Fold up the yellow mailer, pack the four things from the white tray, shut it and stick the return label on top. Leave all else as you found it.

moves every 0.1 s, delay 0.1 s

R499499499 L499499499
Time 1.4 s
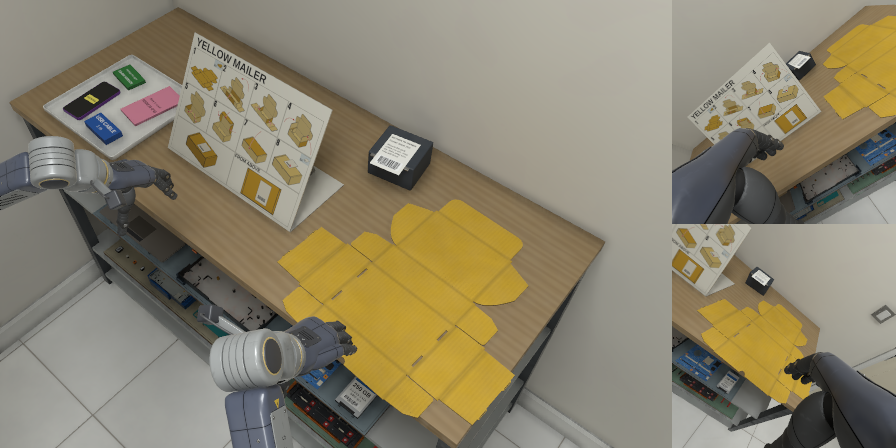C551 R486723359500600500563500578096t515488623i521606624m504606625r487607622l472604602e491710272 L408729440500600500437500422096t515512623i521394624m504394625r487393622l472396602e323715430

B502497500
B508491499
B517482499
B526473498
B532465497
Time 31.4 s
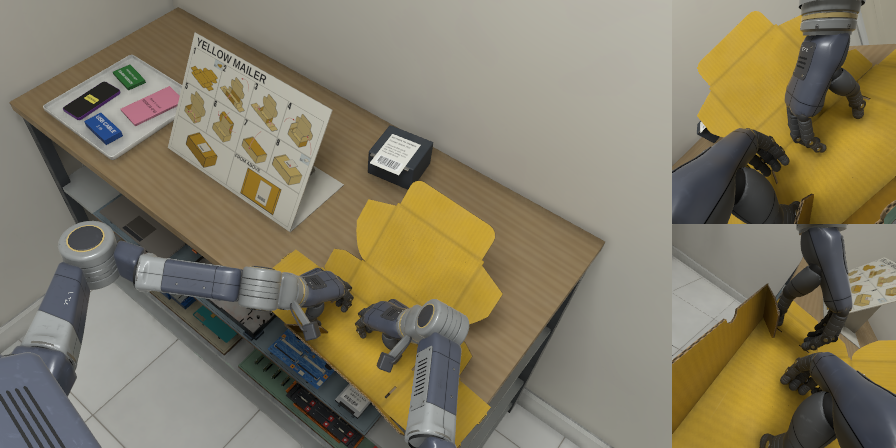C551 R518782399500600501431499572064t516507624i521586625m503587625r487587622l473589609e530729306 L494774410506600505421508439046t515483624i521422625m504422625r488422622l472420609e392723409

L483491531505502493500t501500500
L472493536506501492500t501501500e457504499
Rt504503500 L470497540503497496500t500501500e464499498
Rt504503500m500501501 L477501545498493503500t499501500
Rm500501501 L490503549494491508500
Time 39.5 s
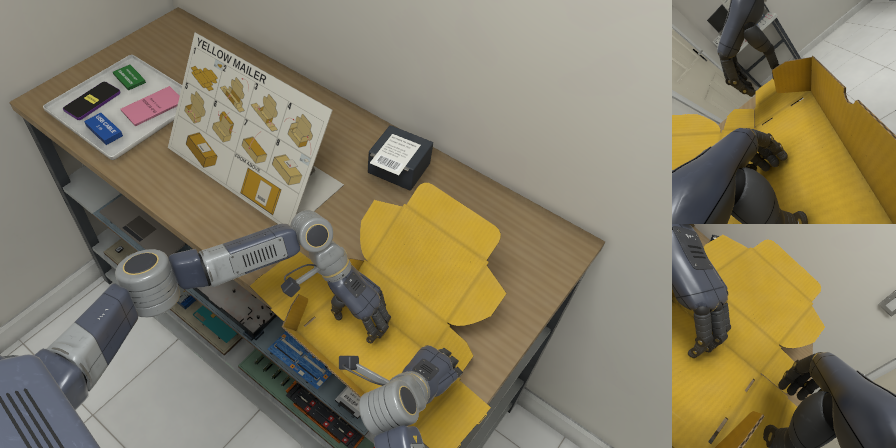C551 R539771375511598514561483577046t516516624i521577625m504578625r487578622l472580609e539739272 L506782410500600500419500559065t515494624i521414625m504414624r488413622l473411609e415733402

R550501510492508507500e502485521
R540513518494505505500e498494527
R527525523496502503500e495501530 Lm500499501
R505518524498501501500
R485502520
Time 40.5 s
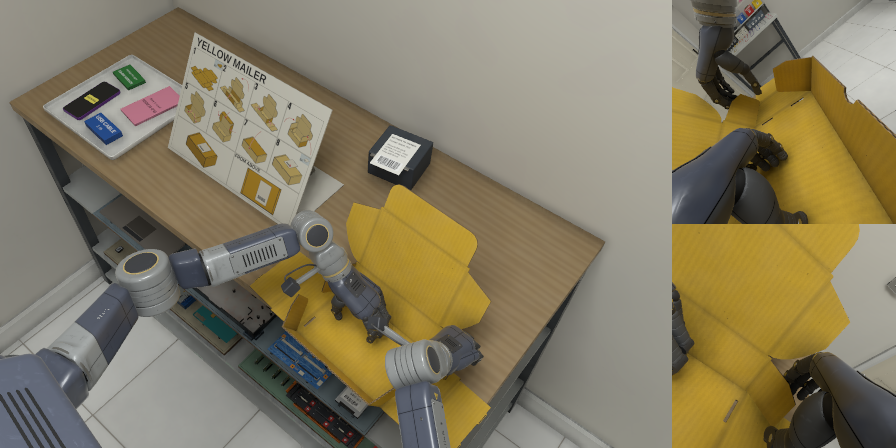C551 R546771385506600507570491571048t515516625i521579625m504578625r487578622l472580609e538734285 L507782410501600500419500559065t515494624i521414625m504415625r488413622l473411609e415733402

R466505527503499497500i501499500e491502528
R476512529502500498500e489504529
R486513525
R494509515
hold
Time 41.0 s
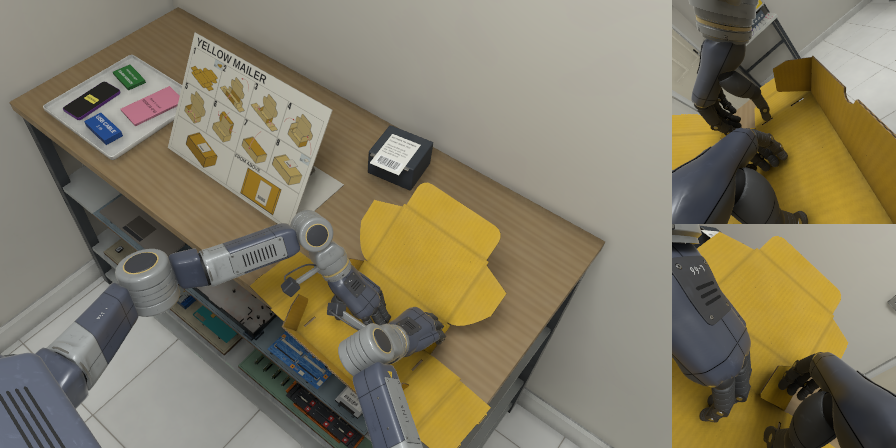C551 R532774398512598513569482570047t515516625i521577625m504578625r487578622l472580609e534735297 L506782410501600500419500559065t515494624i521414625m504414625r488413622l473411609e415733402

hold
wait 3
R500501500
hold
hold
Ri500501501
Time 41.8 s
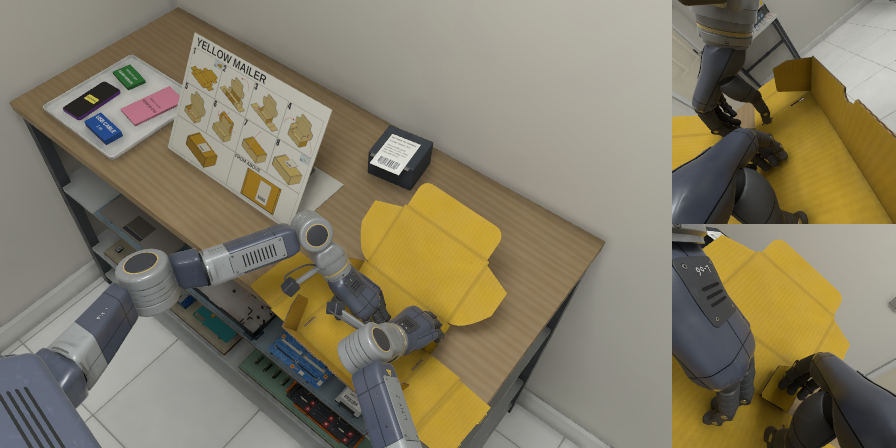C551 R532775398512598513569482570047t515516625i521577625m504578625r487578622l472580609e533735298 L506782410501600500419500559065t515494624i521414625m504414625r488413622l473411609e415733402

hold
hold
Ri500501500e495515500
Re488530503
Re484535503
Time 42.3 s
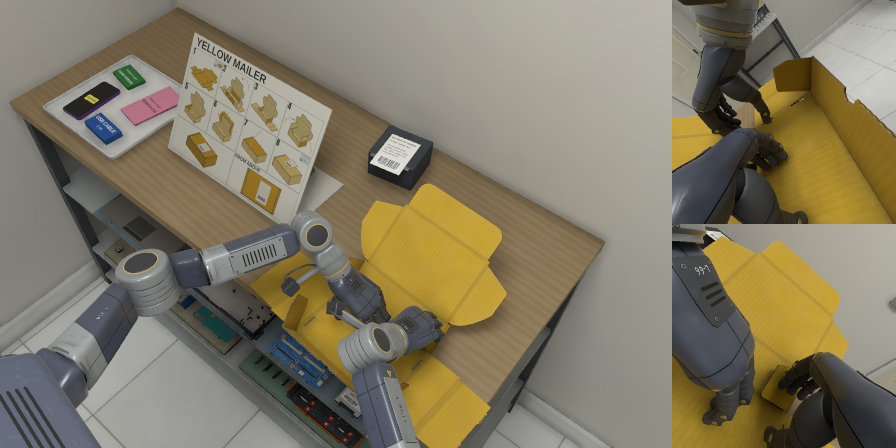C551 R532775398512598513569482570047t515516625i521578626m504578625r487578622l472580609e532738298 L506782410501600500419500559065t515494624i521414625m504414625r488413622l473411609e415732402

Re482533504
Ri500501499e481531505
Re479529506
Re477526507
Re476524507
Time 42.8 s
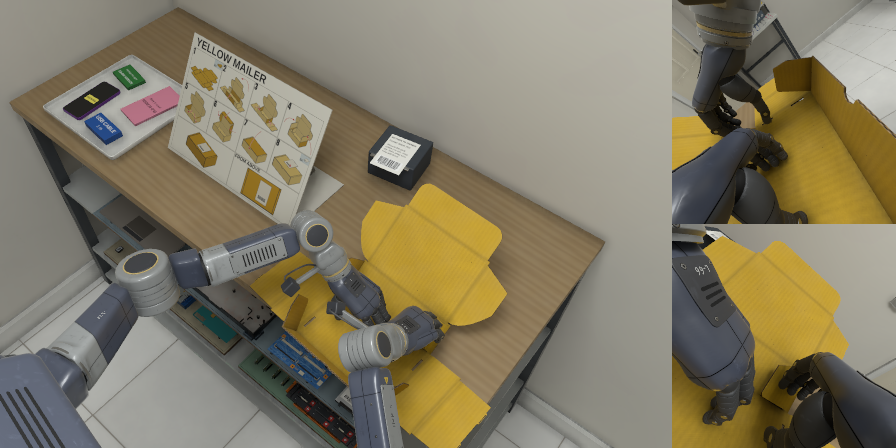C551 R532775398512598513569482570048t515516625i521578625m504578625r487578622l472580609e523755300 L506782410501600500419500559065t515494624i521414625m504414625r488413622l473411609e415733402

Re475522508
Ri500500501e475519509
Re475517509
Re475514509
Re483509507
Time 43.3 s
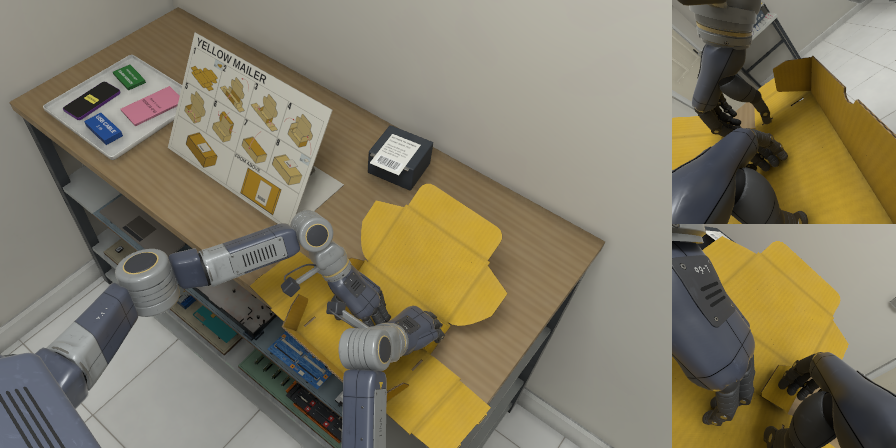C551 R532775398512598513569482570048t515516625i521578626m504578625r487578622l472580609e509767304 L506782410501600500419500559065t515494624i521414625m504414625r488413622l473411609e415732402

hold
Ri500500499
hold
hold
hold
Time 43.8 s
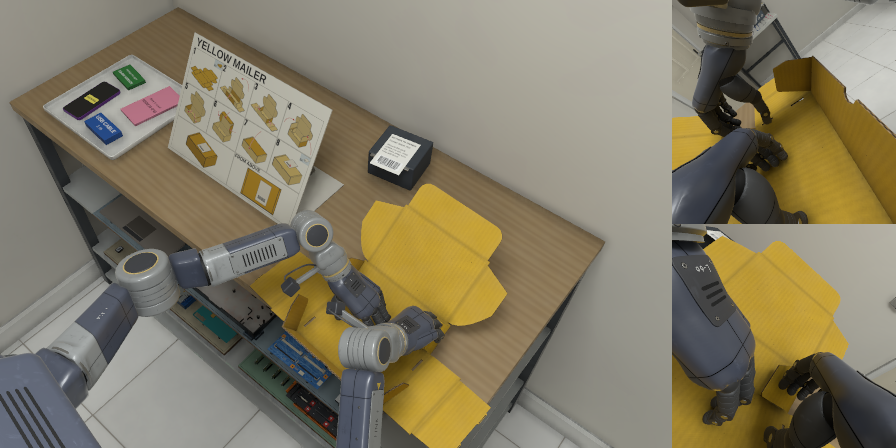C551 R532775398512598513569482570047t515516625i521578625m504578625r487578622l472580609e505769305 L506782410501600500419500559065t515494624i521413625m504414625r488413622l473411609e415733402

Re495501502
Re490503504
Re488504505
R503496496t500492500i501509501m500508501r500508500l500508500
R510486486499500500500t500484500i501520500m500516500r500516500l501512499
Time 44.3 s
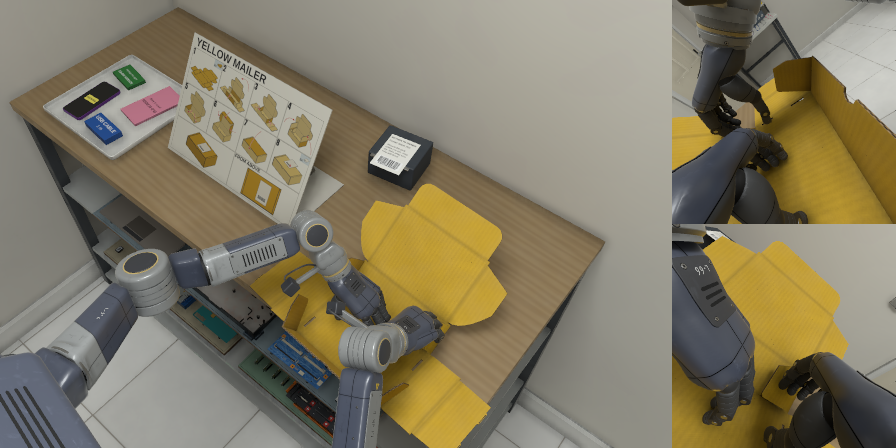C551 R532775398512598513569482570048t515515625i521578625m504578625r487579622l472581609e502770306 L506782410501600500419500559065t515494624i521413625m504414625r488413622l473411609e415732402

R519476481499499501500t500477499i501530497m500522500r500522500l501516496
R528471484500498501500t500480498i500528494m500520500r500520500l501512495
R526475479502497498500i499512498l499511494
R512488463507495495500i499499501
R500498450510492492500i500494503
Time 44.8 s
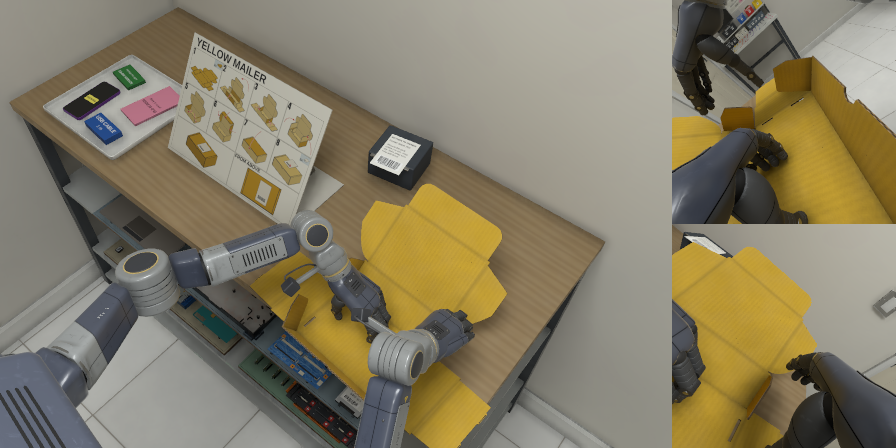C551 R543763387513598515566480573096t515489623i521612622m504605626r487606622l473600605e507768305 L506782410501600500419500559065t516494624i521413625m504414625r488413622l473411609e415732402

R495502445511492491500
R493506445511494491500i500498501
R490512448510496492500
R486518451509498493500
R483523454508500494500
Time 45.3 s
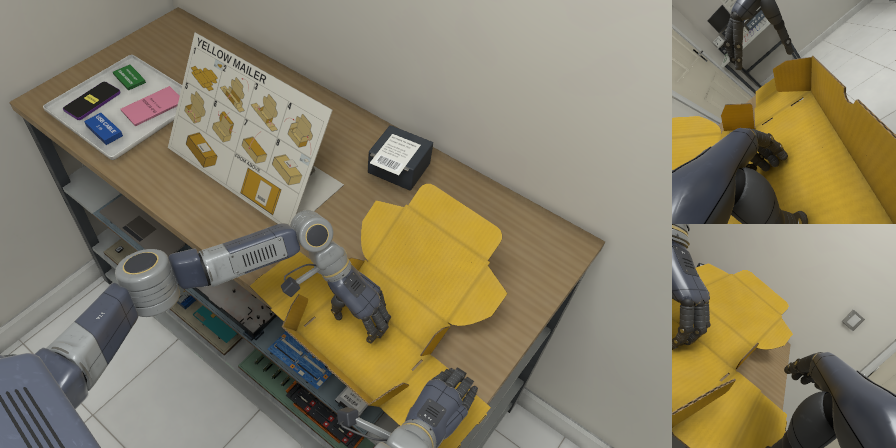C551 R540766359526589537552455572096t515488623i521606624m504606626r487606622l473601604e490787278 L506782410501600500419500559065t515494624i521414625m504414625r488413622l473411609e415732402

R481526457507502494500
R480528459506503495500
R481531461506503495500
R483535466506503495500
R488540475506504495500
